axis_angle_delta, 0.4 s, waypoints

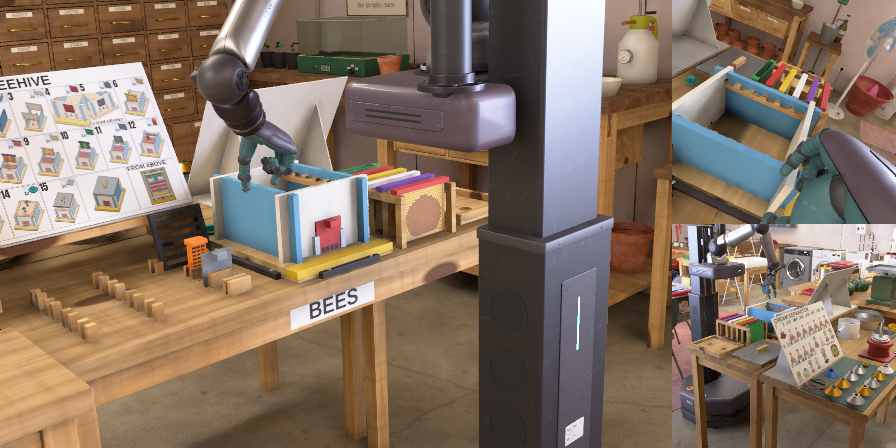R 374 162 176, 33 0 -94, 0 -100 0, 26, tips 15 18 124, 15 75 126, 7 44 74, -10 40 66, -21 39 60. Base. Camera -789 968 501, 74 -62 -28, -65 -76 -5

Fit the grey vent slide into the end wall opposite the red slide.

position: 1.9 7.7 -5.8; rotation: 0.30 -0.83 0.48 1.0; gripper: 2.6; thumb: 0.0 0.0 0.0; index: 0.0 0.0 0.0; middle: 0.0 0.0 0.0; ring: 0.0 0.0 0.0; little: 0.0 0.0 0.0
base: 0.0 0.0 0.0
